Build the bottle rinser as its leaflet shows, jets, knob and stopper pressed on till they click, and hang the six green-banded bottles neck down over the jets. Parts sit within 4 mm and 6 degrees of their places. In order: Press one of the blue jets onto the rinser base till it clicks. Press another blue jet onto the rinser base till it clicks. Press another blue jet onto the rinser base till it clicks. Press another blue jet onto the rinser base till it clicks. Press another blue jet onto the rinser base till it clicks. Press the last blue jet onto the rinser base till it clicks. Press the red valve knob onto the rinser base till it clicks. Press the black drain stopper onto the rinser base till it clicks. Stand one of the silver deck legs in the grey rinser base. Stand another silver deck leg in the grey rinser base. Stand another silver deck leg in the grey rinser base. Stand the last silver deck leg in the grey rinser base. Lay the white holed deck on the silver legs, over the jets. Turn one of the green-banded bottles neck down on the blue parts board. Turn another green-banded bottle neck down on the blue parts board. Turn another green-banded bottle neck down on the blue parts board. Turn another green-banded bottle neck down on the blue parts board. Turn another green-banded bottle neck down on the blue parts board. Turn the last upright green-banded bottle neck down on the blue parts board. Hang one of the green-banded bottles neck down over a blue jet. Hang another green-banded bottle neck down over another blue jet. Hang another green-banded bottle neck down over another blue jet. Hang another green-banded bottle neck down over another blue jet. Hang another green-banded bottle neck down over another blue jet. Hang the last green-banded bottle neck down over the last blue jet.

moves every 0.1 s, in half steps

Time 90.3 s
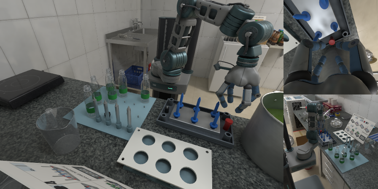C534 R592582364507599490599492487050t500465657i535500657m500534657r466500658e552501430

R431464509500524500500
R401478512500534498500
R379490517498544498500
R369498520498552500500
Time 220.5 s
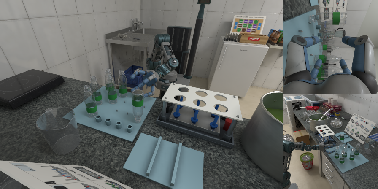C534 R495594420434501424446429546098t500442657i558500657m500558657r442500657e538558522

R468502599498550500500e531516490
R472508580498538502500e522522497
R480514563500528502500e519540510
R489520538500520500500e517546510
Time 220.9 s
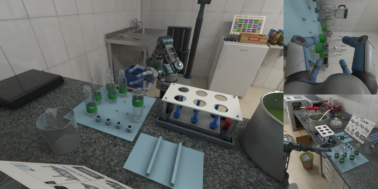C534 R490595438417500445461429559098t500442657i558500657m500558657r442500657e543562523

R496522515500512500500e515542504
R500518500e510528497
R500510500
hold
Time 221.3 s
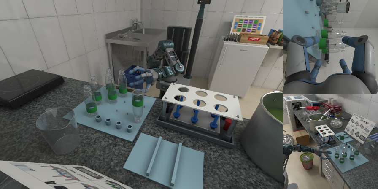C534 R489599440414500449464429561098t500442657i558500657m500558657r442500657e545568523

hold
hold
R489500493
R476498487
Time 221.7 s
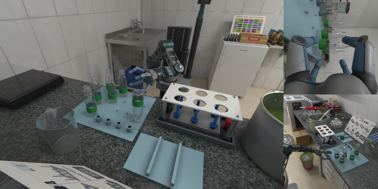C534 R488599439414500449464429561098t500442657i558500657m500558657r442500657e545568523

R461498479
R454498473
R452500472
R454500473t500505500i495500500m500496500r505500500
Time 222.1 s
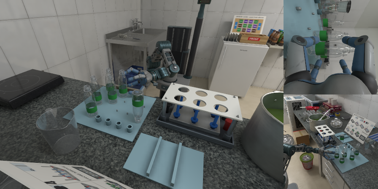C534 R478599434414500449464429561098t500442657i558500657m500558657r442500657e540569519

R465498480t500504500m500495500r506500500
R476500487t500505500r505500500
R489500491t500512500i488500500m500488500r512500500
Rt500512500i488500500m500488500r512500500
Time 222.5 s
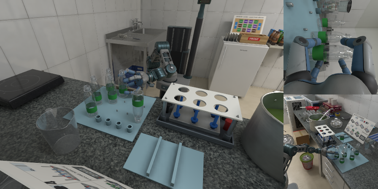C534 R474599431414500449464429561079t500451657i550500657m500550657r451500657e537570517

Rt500512500i488500500m500488500r512500500
Rt500503500i497500500m500497500r503500500
Ri497500499m500497499r504500499
Rt500504499i493500498m500492498r508500498
hold
R500498500m500493498
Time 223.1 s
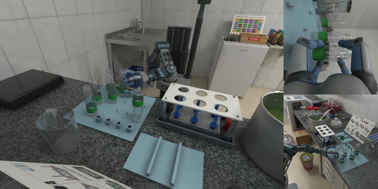C534 R474599431414500449464429561069t500456657i544500657m500544657r456500657e537569517

R500486500
R500470500502500502500t500504499
R500454500515500508500m500495499
R502446498530498518500
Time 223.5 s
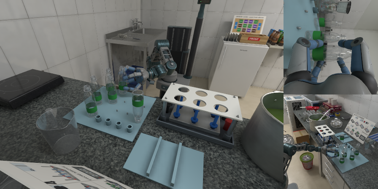C534 R474592431414500449467423555069t500456657i544500657m500543657r456500657e536567519

R510456485550494530500
R520472467563492541500
R525486459570492546500
R525494459572492548500
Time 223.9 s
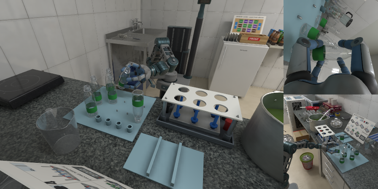C534 R478586424417500445491401512069t500456657i543500657m500544657r456500657e536563518

R526496463571492550500
R524500465571492550500
R522500465571494552500e507502479
R520500465569494552500e506502481
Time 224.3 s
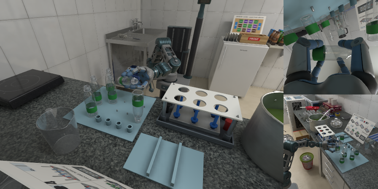C534 R483586417419500441528411463069t500456657i544500657m500544657r456500657e538562513

R516502464569492552500e504500479
R513502462569492552500t500504499i495499499r507499499e502500480
R509502463567492554500i495499499r507499499
R506504463567492556500i495499499r507499499
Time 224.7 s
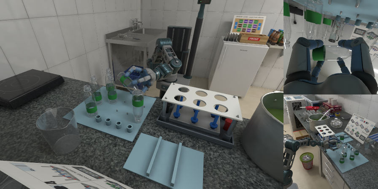C534 R485587409423500436557456431069t500456657i544500657m500544657r456500657e538562509

R497508462565492556500i494499499r506499498
R491508461565492556500i494499499r506499498
R483510462566492558500i495498499r506498498
R476512465564492559500i495498499r507498499
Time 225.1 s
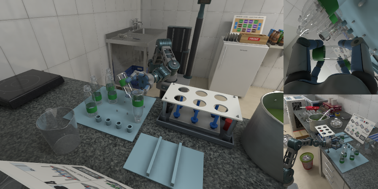C534 R483589400426500432567518428069t500456657i544500657m500544657r456500657e537562503

R470514467557492555500i495498499r507498499
R470516469551494550500i495498499r506498499
R473518475544494543500i495498499r506498499
R477518479534496534500i495498499r507498499
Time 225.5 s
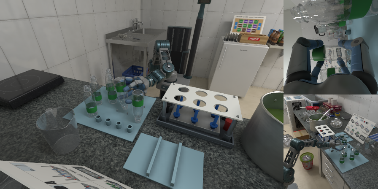C534 R477592394429500429555563445069t500456657i544500657m500544657r456500657e534563499

R482518486521498522500i495498499r507498499
R491518489509498511500i495498499r507498498
R498512496504498503500i495498499r507498498
R500506500i495498499r507498498
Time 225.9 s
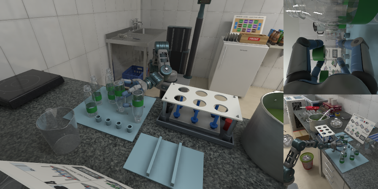C534 R475595392430500429551571450069t500456657i544500657m500544657r457500657e533565497

R500504500t500505499i495498499r506498499
Ri495498499r506498499
Ri495498499r506498499
Ri495498499r507498498
Ri495498499r507498498
Ri495498499r507498498
Ri495498499r507498499
R500502500i495498499r507498499
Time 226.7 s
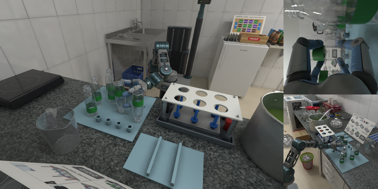C534 R475596392430500429551570450069t500456657i544500657m500544657r456500657e533565497

R500506500i495498499r507498499
R500510500i495498499r507498498
R500510500i495498499r507498498
R500506500t500502499i497499499m500498499r503499499
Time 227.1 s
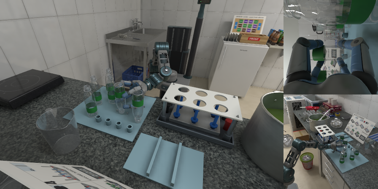C534 R475597392430500429551570450069t500456657i544500657m500544657r456500657e533566496

Rt500501500i499500500m500501500r500500501
Rt500498500i502500500m500502500r498500500
Rt500496500i504500500m500504500r496500500
Rt500491500i509500500m500509500r492500500
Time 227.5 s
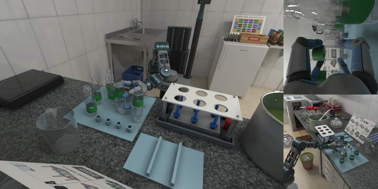C534 R475598392430500429551570450075t500453657i546500657m500547657r453500657e533566496

Rt500491500i509500500r491500500
Rt500495500i506500500r494500500
hold
R507500507t500495500i506500500m500506500r495500500
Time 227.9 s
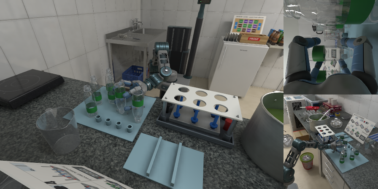C534 R475598392430500429551570450089t500446657i553500657m500553657r446500657e533566496

R519500520
R533500538e513492527
R545500555e519486538
R532500579e513476553
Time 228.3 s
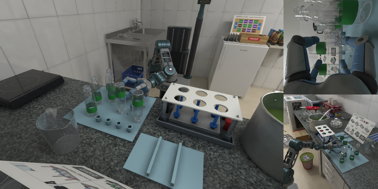C534 R483598401430500428551570451098t500441657i558500657m500558657r442500657e536564501

R500498599e494472569
R464498617
R449500625
R448502621
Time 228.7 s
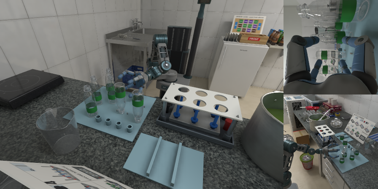C534 R476598425430500428551570451098t500441657i558500657m500558657r442500657e532557518

R448500615
R454500602
R462502585
R472504564
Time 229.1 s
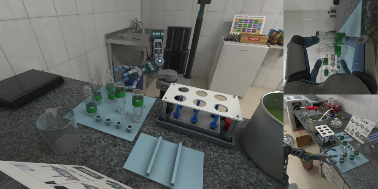C534 R468598445430500428551570451098t500441657i558500657m500558657r442500657e528552534

R479504543
R489504524
R495504509
R498502502
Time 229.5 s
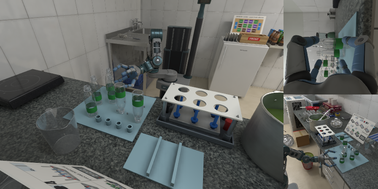C534 R466599450430500428551570451098t500441657i558500657m500558657r442500657e527551538

hold
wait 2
R491500491
R481500480
R470502467
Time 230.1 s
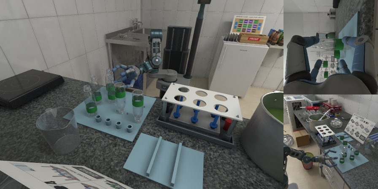C534 R464599448430500429551570450098t500441657i558500657m500558657r442500657e526552537

R463502462
R461500460
R463498462t500505500i495500500m500495500r504500500
R470498471t500504500i494500500m500494500r505500500
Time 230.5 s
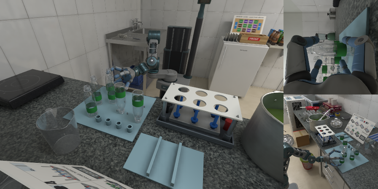C534 R456599440430500429551570450097t500442657i558500657m500558657r443500657e522553531

R481500480t500504500i495500500m500495500
R491500489t500512500i488500500m500488500r512500500
Ri488500500m500488500r512500500
Rt500512500i488500500m500488500r512500500
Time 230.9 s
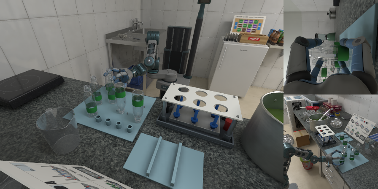C534 R453599437430500429551571450075t500453657i547500657m500547657r453500657e521554530

Rt500504500i497500500m500497500r503500500
Rt500501499i496500499m500496499r504500499
Rt500504499i491500498m500491498r508500498
hold
R500496500t500504499i492500498m500492498
R500484500
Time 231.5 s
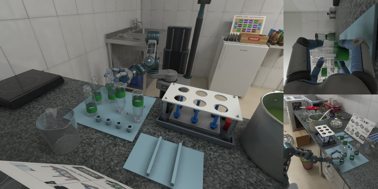C534 R453599437430500429551570451070t500456657i545500657m500545657r456500657e521554530

R502470504498500498500
R514456514488500487500
R527450523475498475500
R545456509459494459500
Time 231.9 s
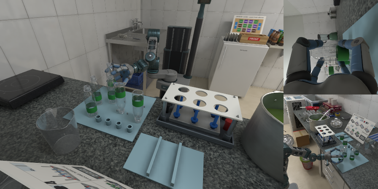C534 R456590440430500428557561445069t500456657i544500657m500544657r456500657e523551538

R557472487449494444500
R558486465444492436500
R551494455442494435500e510508483
R543498452444494434500
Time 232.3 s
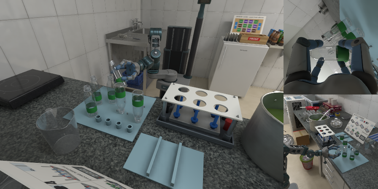C534 R467587434434500425575506434069t500456657i544500657m500544657r456500657e526550538

R539498453444492434500
R537498453445492432500
R537500453445492432500
R535500455447494432500
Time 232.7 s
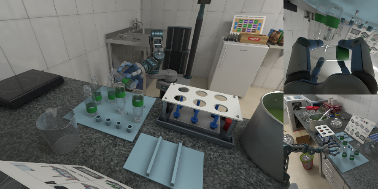C534 R475586424438500421566446448069t500456657i544500657m500544657r456500657e527552533

R535500453447492430500
R533498456449492430500
R533500456451492431500
R535502453453494431500
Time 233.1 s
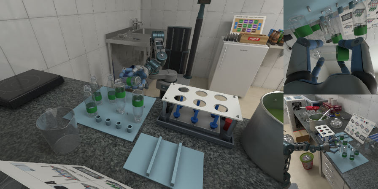C534 R482586414443500418530407479069t500456657i544500657m500544657r456500657e529554527

R537502453453494431500
R538500451453494429500e508520471
R540502449453492427500
R538506449457492431500
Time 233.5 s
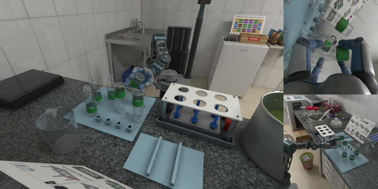C534 R490587404447500415479403513069t500456657i544500657m500544657r456500657e531557520

R538512449462494438500
R528524464469496447500
R516536480475496459500
R505536493483496474500
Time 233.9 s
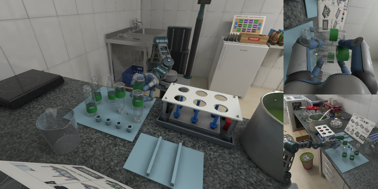C534 R496591396450500414443424533069t500456657i544500657m500544657r456500657e533561513

R502528498492498487500
R500516500
R500508500
R500504500500500500500
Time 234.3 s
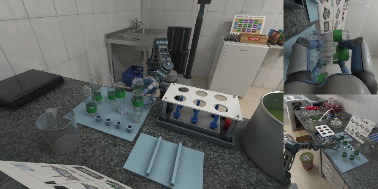C534 R496595395451500413439429535069t500456657i544500657m500544657r456500657e533563512

hold
hold
hold
R498506500
R500512500
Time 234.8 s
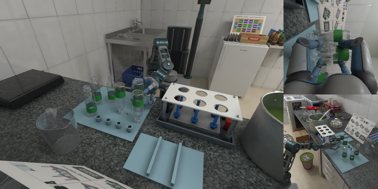C534 R496596395451500413439429535069t500456657i544500657m500544657r456500657e533563512

R500512500
R500508502t500502500i495500499m500495499r505500499
Rt500501500i498500500m500498500r502500500
Rt500499500i501500500m500501500r499500500
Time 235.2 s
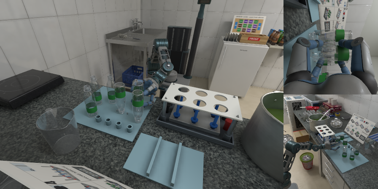C534 R497598396451500413439429535070t500456657i545500657m500545657r456500657e533563511

Rt500497500i503500500m500503500r497500500
Rt500495500i505500500m500505500r495500500
Rt500491500i508500500m500508500r491500500
Rt500493500i506500500m500506500r493500500
